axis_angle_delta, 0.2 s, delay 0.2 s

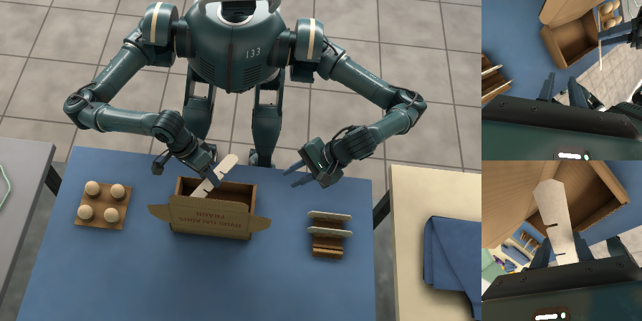R 461 -12 133, 16 46 -87, -56 -69 -46, 44. L 450 197 172, 10 -60 -79, -63 -65 42, 26. Base. Camera 959 85 1189, -47 -2 -88, -11 99 4

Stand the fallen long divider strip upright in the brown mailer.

right position: -0.2 -0.5 0.4; rotation: 0.37 -0.38 0.85 17.4; gripper: 4.2
left position: -2.4 -5.9 0.6; rotation: -0.38 0.36 0.85 16.6
base: 0.0 0.0 0.0
